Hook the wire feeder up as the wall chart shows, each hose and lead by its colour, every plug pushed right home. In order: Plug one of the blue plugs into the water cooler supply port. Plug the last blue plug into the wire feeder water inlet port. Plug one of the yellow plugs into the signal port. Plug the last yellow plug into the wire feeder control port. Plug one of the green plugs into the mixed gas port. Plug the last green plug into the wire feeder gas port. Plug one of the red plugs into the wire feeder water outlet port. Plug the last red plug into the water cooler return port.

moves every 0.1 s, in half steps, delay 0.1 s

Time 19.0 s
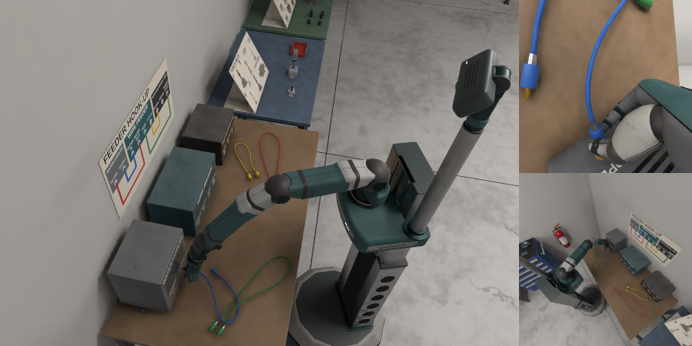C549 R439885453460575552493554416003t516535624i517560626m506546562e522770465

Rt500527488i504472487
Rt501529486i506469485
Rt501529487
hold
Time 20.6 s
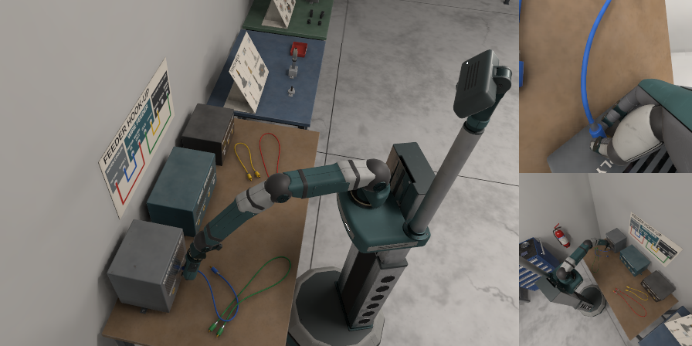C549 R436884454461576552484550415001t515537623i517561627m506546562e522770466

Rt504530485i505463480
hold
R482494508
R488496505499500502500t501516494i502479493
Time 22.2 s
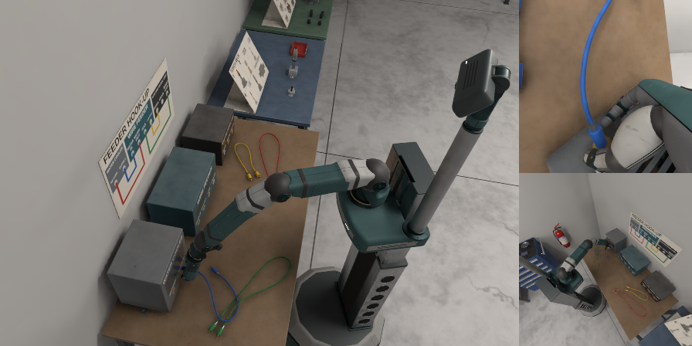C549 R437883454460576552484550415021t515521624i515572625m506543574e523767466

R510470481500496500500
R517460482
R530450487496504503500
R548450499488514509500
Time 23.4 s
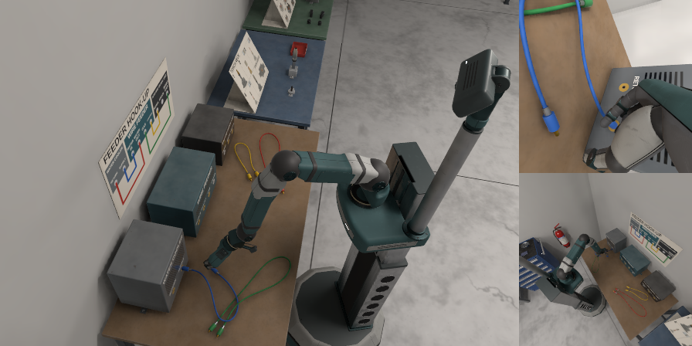C549 R463880462460582540436506424021t515521624i515572625m506543574e525750470

R505522507
R501504503499502502500
hold
hold
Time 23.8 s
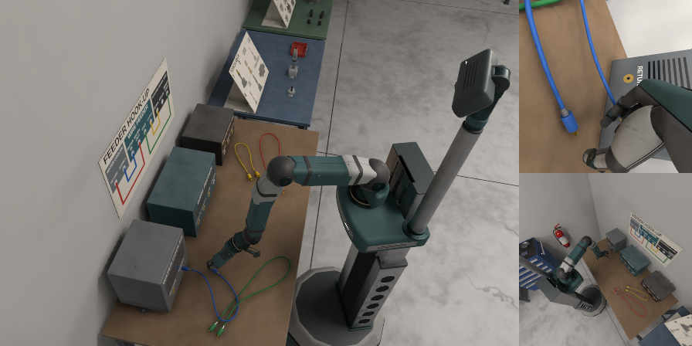C549 R464884463459583538432500427021t515521624i515572625m506543574e524753470

R505514487500496500500
R511528476500494500500
R511536479
R508538486500496500500
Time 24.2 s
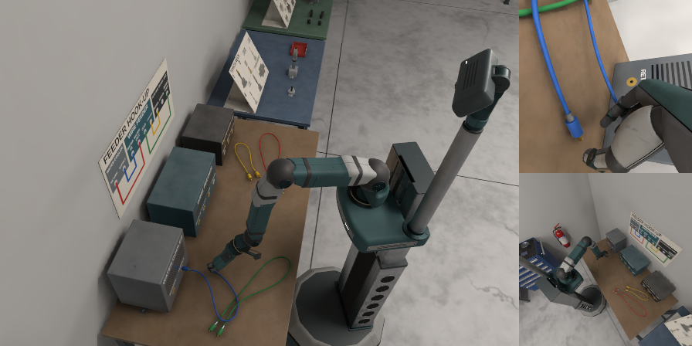C549 R465888460458583537434500425021t515521624i515572625m506543574e523758468

R504534493
R502526496
R501520498
R501514498
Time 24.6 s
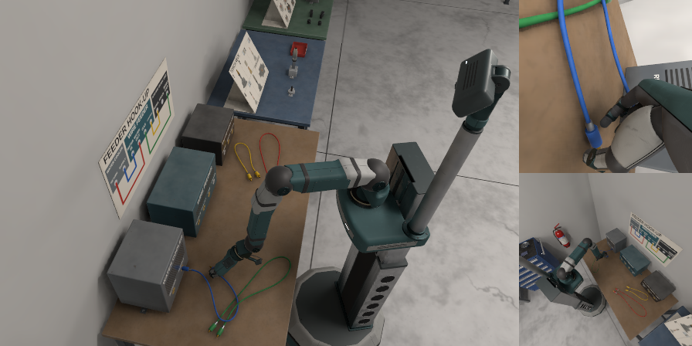C549 R466895459458583537434500425021t515521624i515572625m506543574e523764467

R500508500
hold
hold
hold
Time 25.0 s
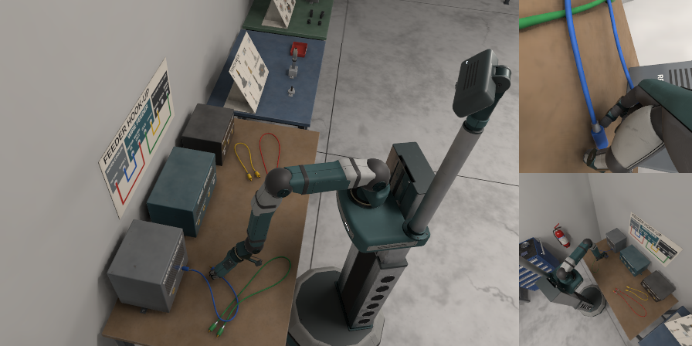C549 R466896459458583537434500424021t515522624i515572625m506543574e522764467

Rt500505500i499496500
Ri500496500
Ri500495500
R499502497t501505500i500495500
Rt501505500i500495500
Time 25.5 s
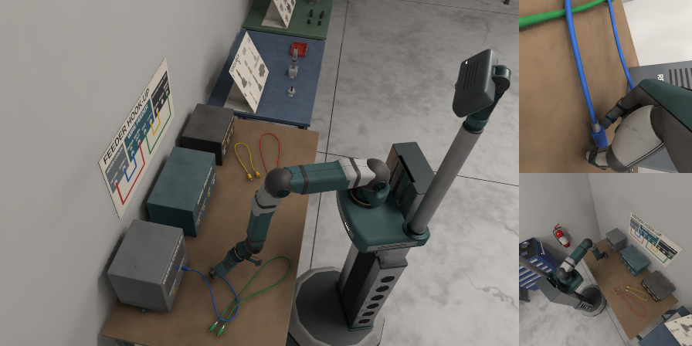C549 R466896458458583537434500424015t514526624i515568626m506543574e522765467

R500502500t501505500i500494500
Rt501505500i501494500
Rt501505500i501493500
Rt501505500i501492500
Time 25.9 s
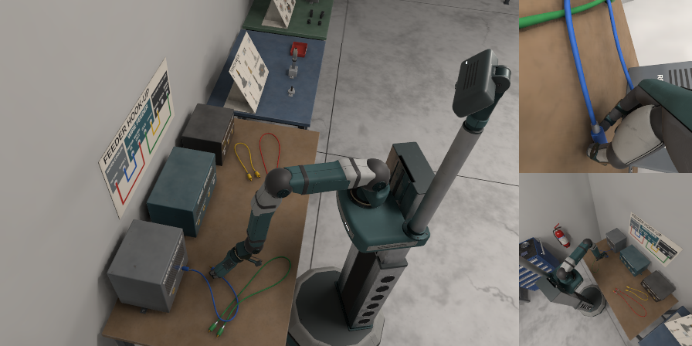C549 R466896458457583536434500424008t514531625i515564626m506543574e522765467

Rt501505500i501492499
Rt500505500i501490499
Rt501506498i502489497
Rt502517494i504479492m500500498
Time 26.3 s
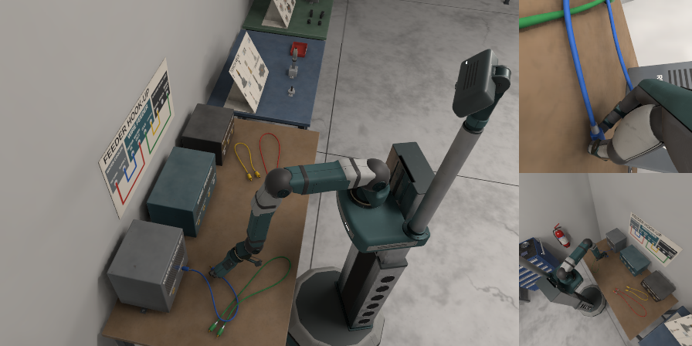C549 R465896458457583536435499424004t515533625i515561627m506543574e522765467

Rt503527488i506470486m500500497
Rt504530486i506468484m500500497
Rt504530487m500500497
Rm500500497
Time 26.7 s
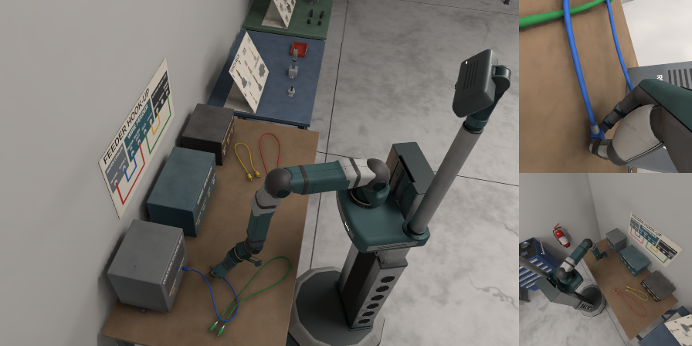C549 R465896458457583536434499424002t515535624i516560626m507543570e522765467

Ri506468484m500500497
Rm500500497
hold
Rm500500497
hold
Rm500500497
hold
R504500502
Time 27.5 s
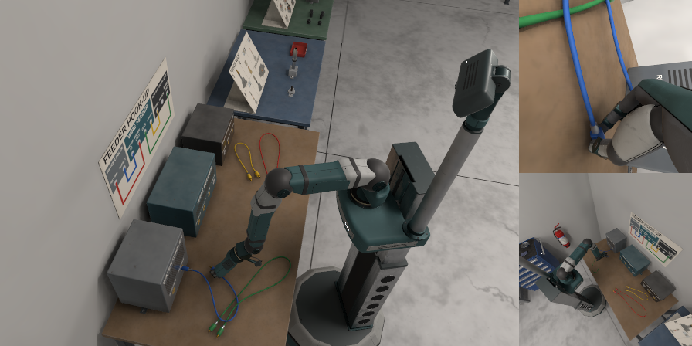C549 R465896458457583536434499424002t515535624i516560626m507544565e522765467

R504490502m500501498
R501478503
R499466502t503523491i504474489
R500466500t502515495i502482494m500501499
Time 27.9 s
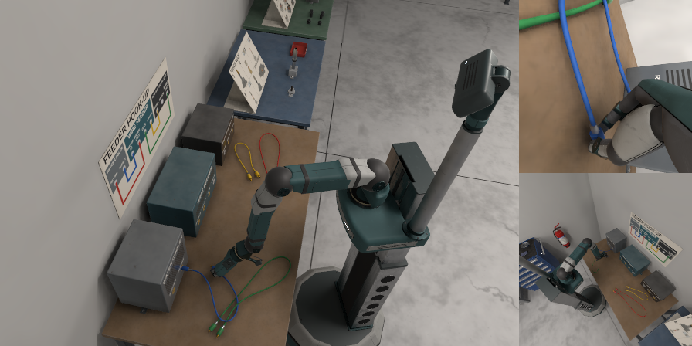C549 R466893458458583537434500424002t515534624i516559626m507545563e523760467

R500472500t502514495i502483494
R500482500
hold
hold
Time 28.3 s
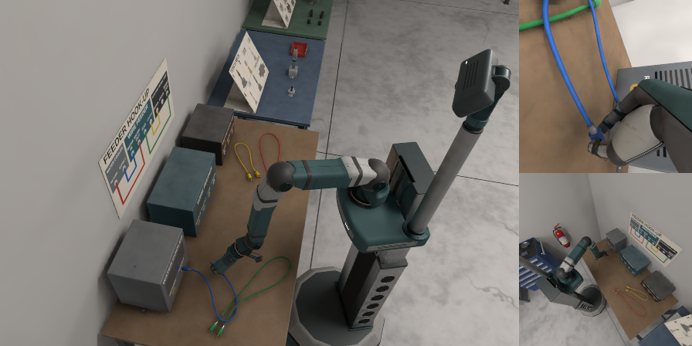C549 R466888458458583536434500424000t516537623i516555625m507545562e524756467

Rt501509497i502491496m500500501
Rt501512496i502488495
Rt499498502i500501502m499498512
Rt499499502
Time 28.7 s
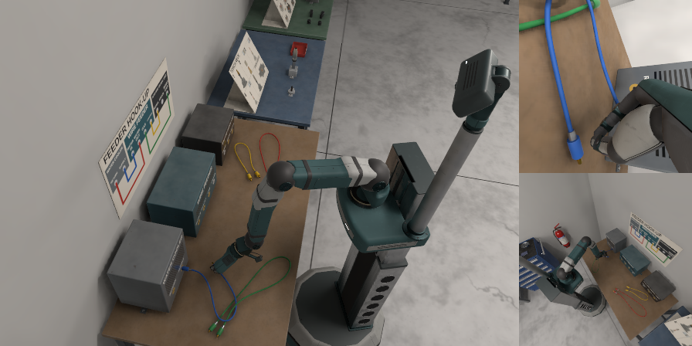C549 R466888458458583536434500424000t516541623i517551624m507545563e524756467

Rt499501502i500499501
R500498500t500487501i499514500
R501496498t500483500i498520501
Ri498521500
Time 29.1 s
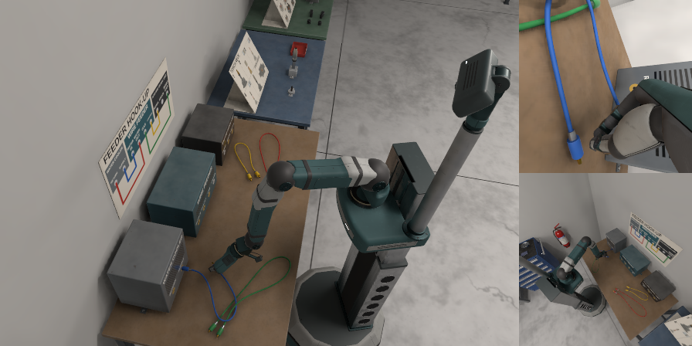C549 R466888458458583536434500424001t515534625i516557626m506543574e524756467

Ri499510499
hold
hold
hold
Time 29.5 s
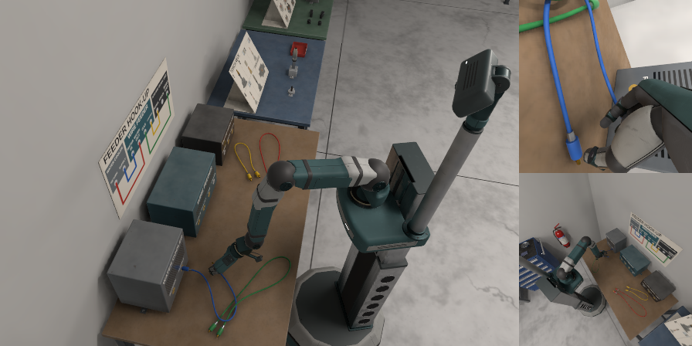C549 R466887458458583536435500424020t515522625i515571625m506543574e524756467

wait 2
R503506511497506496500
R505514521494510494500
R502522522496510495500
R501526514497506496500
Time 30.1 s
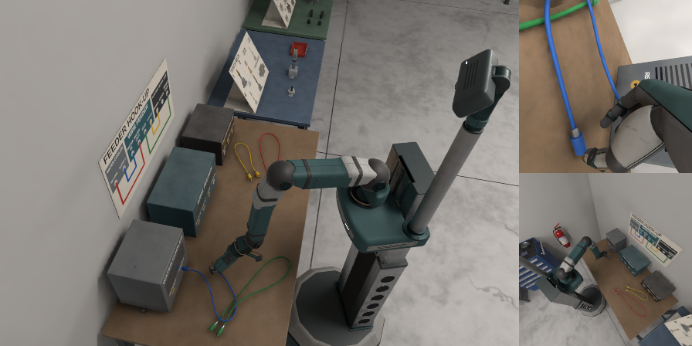C549 R467890461461585536431500428020t515522625i515571625m506543574e523758469

R502526505
R499524502
R500522500
R500516500
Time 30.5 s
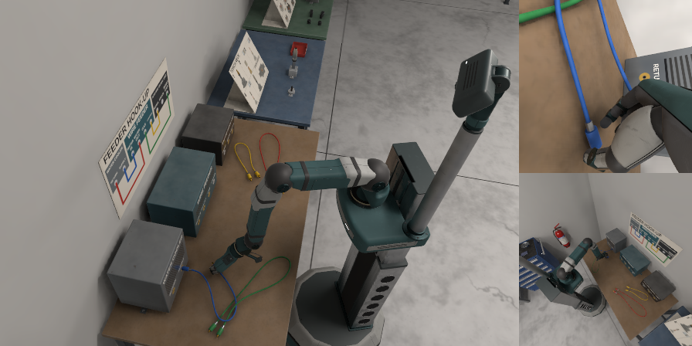C549 R467895462463586536430500429020t515522625i515571625m506543574e522763469

hold
hold
hold
Rt501506500i500495500
R500504500
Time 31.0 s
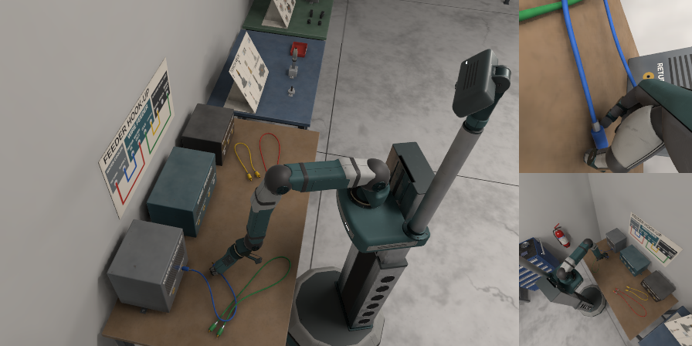C549 R467896462463586536430500429020t514522625i515571625m506543574e522763469

Rt501507500i500495500
Rt501506500i500494500
Rt501506500i500494500
Rt501506500i501493500
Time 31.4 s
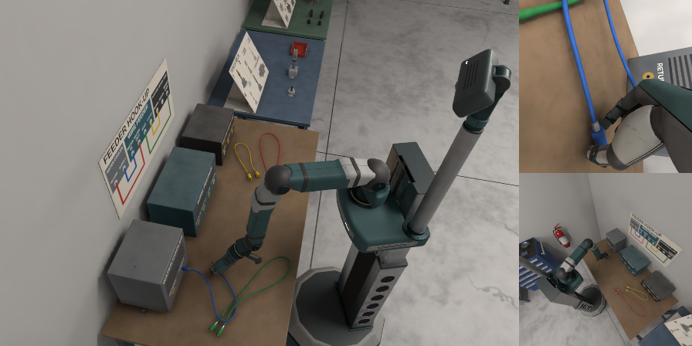C549 R467896462463586536430500429012t514528625i515567626m506543574e522763469

Rt501506499i501492499
Rt501506499i501491499
R502504501t501506499i501491499
Rt501500500i501494499
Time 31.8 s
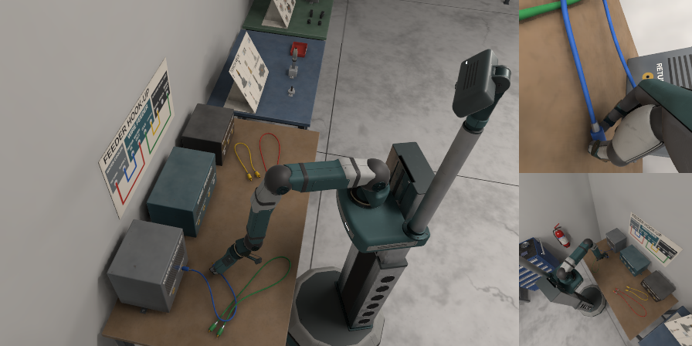C549 R466896462463585536430499429004t515534624i515563627m506543574e522763469

Rt501509497i502487496m500500499
Rt502520492i504476490m500500497
Rt503529487i506470485
Ri506471486m500500497
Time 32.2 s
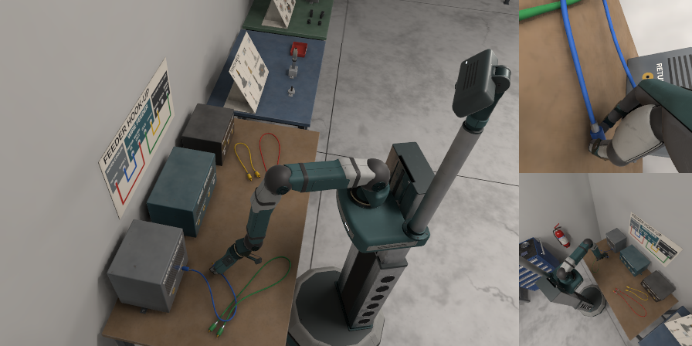C549 R466896462463585536430499429002t515535624i515560626m506544572e522763469

Rm500500497
Rm500500497
Rm500500497
hold
Ri506471486m500500497
hold
Rt504527488m500500497
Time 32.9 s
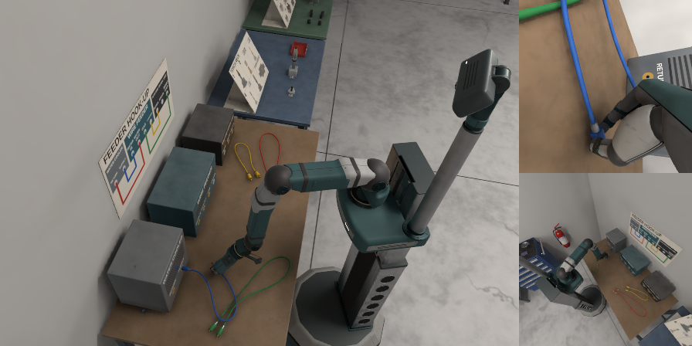C549 R466896462463585536430499429001t515535624i515560625m506544567e522763469

hold
Rm500501498
hold
R502500501
R502490501
R502478501
R500466500t502521492i504477491m500500499
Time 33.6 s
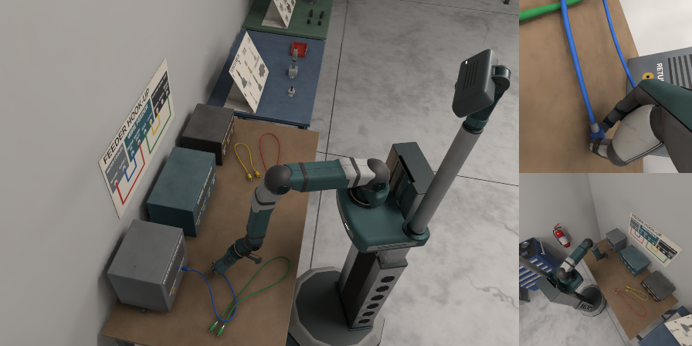C549 R467895462463586536430500429002t515535624i515560625m506545564e522761469

R500464500t502513496i503484495m500500498
R500472500t501512496i502486495
R499482502t502512496
Rt502513496i502486495
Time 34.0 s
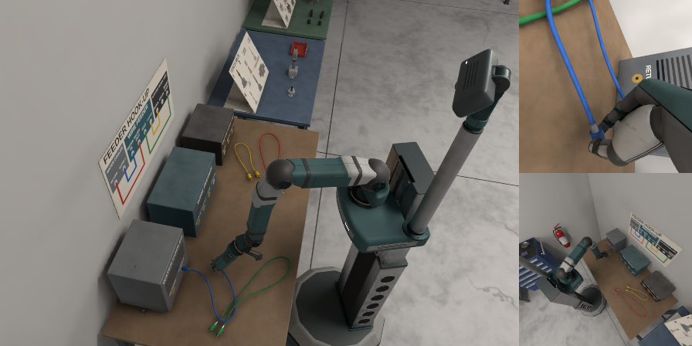C549 R467888462463586536430500429003t515534624i515560626m506545562e523755469

hold
hold
hold
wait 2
R500478509509492496500
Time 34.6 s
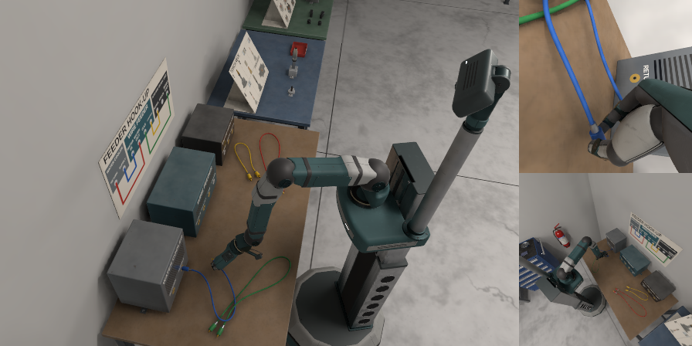C549 R467888462463586536430500429003t515534624i515560626m506545562e524755470

R498454520520484493500
R493444542531478489500t502516495i503485495m500500501
R491450563535474485500t501514496i502487496
R487458579537472481500t501517494i502484494
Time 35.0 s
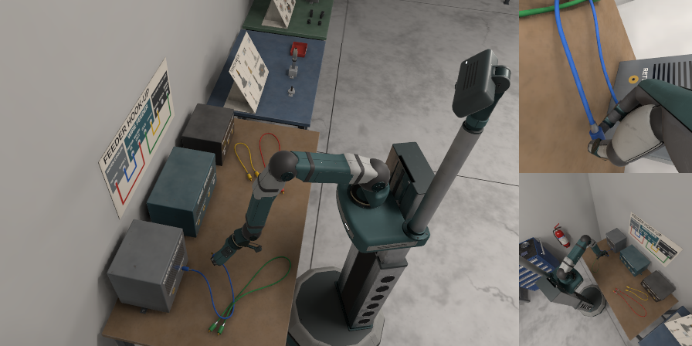C549 R466879469463581546440517422003t516534624i516560626m506545562e526744474

R484470589537472481500t502519493i503480493
R482484593534470480500t502522492i504477491
R481498594533468477500t503524490i505475489
R478522591530466478500t503527488i506472487
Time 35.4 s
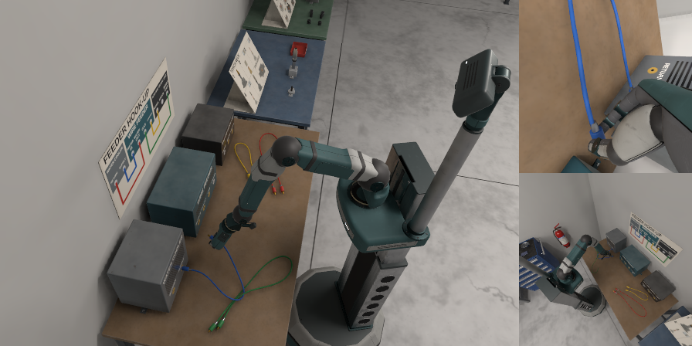C549 R463873485462573557459542419003t516535624i515561626m506545562e527740481

R474542582526466478500t503528487i506471486
R477552556518472483500
R483550532511482488500
R492532514505490496500
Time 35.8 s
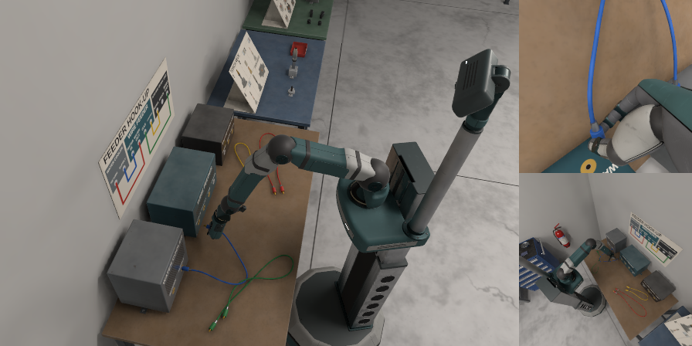C549 R457882502459568561488562422002t516535624i515560626m506545562e523752490

Rt502525489i505473488
R500500500500500500500t501522491i504476490
Rt500514495i503483494m500501499
Rt500512496i500486495
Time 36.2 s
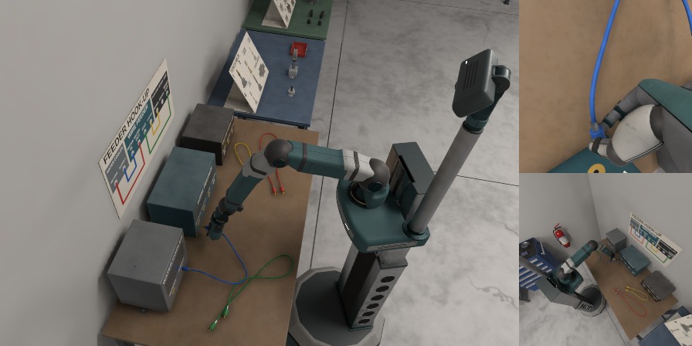C549 R457885503458568561491563423002t515536624i522560626m506545563e522754490

Rt503511496i496485494
Rt504512496i500486495m500500501
hold
hold
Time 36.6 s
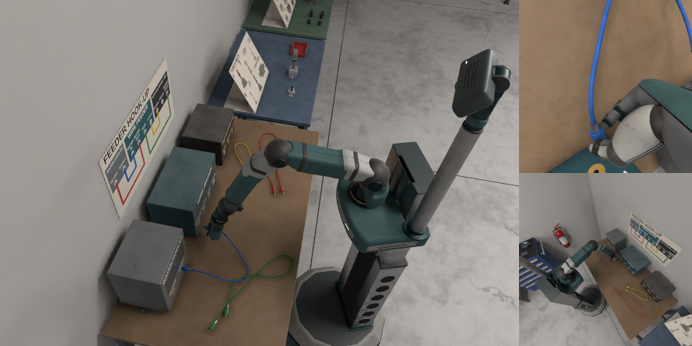C549 R457885503458568561491563423004t516534624i516560626m506546562e522754490

hold
hold
hold
hold
hold
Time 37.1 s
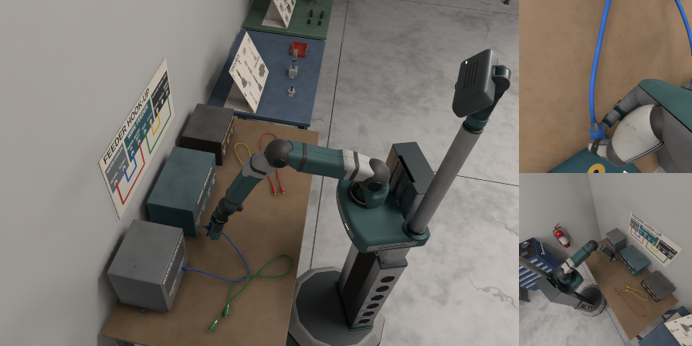C549 R457885503458568561491563423004t516534624i517560626m506546563e522754490

hold
hold
hold
hold
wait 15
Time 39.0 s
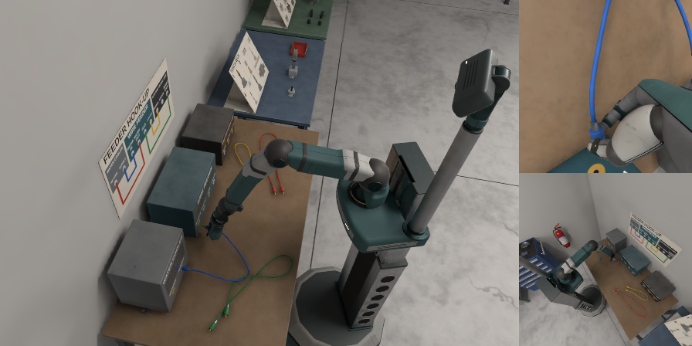C549 R457885503458568561491563423004t517534624i517560626m506546563e522754490

Rt499513496
hold
hold
hold
hold
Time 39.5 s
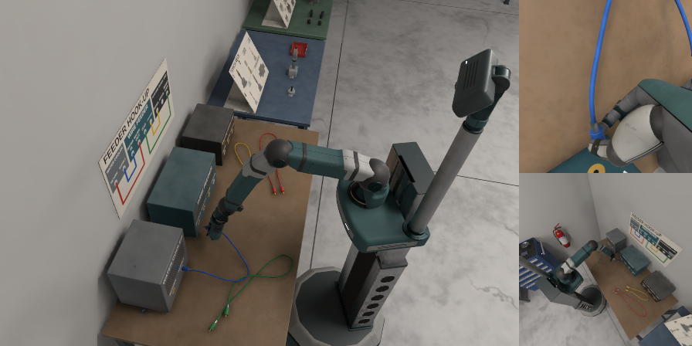C549 R457885503458568561491563423004t516534624i517560626m506546563e522754490

hold
hold
hold
hold
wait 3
